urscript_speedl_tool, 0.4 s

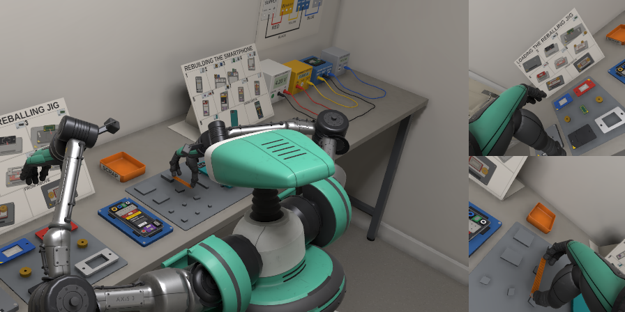R -31 988 1534, 0 100 0, -71 0 70, 59, tips 14 9 125, 24 86 125, 6 81 124, -10 43 56, -22 42 51. L -304 773 1101, 0 100 0, 76 0 -65, 96, tips 15 12 123, 21 -106 124, 4 -106 125, -13 -107 122, -28 -104 102. Base. Camera 1055, 6 50 86, 99 -12 0

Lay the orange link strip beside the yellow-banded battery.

speedl(in_tool([0.233, -0.041, 0.000, 0.02, 0.01, 0.02]), a=5) # right
rq_move(137) # right
set_thumb([0.000, 0.000, 0.000]) # right
set_index([0.000, 0.000, 0.000]) # right
set_middle([0.000, 0.000, 0.000]) # right
set_ring([0.000, 0.000, 0.000]) # right
set_little([0.000, 0.000, 0.000]) # right
speedl(in_tool([0.000, 0.000, 0.000, 0.00, 0.00, 0.00]), a=5) # left
rq_move(0) # left
set_thumb([0.000, 0.000, 0.000]) # left
set_index([0.000, 0.000, 0.000]) # left
set_middle([0.000, 0.000, 0.000]) # left
set_ring([0.000, 0.000, 0.000]) # left
set_little([0.000, 0.000, 0.000]) # left
set_base([0.000, 0.000, 0.000])
